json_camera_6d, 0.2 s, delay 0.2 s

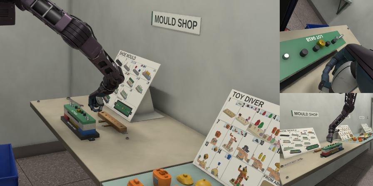R -189 82 1612, -4 96 27, -78 -20 59, 0, tips 15 33 90, 16 43 92, 5 36 61, -8 34 55, -18 33 49. Base. Camera 594, 4 -96 -27
{"arm": {"position": [-0.189, 0.082, 1.612], "rotation": [-0.619, 0.190, -0.762, -0.784, -0.196, 0.589], "gripper": 0.000, "thumb": [0.015, 0.033, 0.090], "index": [0.016, 0.043, 0.092], "middle": [0.005, 0.036, 0.061], "ring": [-0.008, 0.034, 0.055], "little": [-0.018, 0.033, 0.049]}, "base": [0.000, 0.000, 0.000]}

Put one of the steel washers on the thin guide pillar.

{"arm": {"position": [-0.183, 0.084, 1.663], "rotation": [-0.778, 0.141, -0.612, -0.627, -0.234, 0.743], "gripper": 0.011, "thumb": [0.014, 0.021, 0.091], "index": [0.014, 0.057, 0.091], "middle": [0.005, 0.036, 0.062], "ring": [-0.008, 0.034, 0.055], "little": [-0.018, 0.033, 0.050]}, "base": [0.000, 0.000, 0.000]}
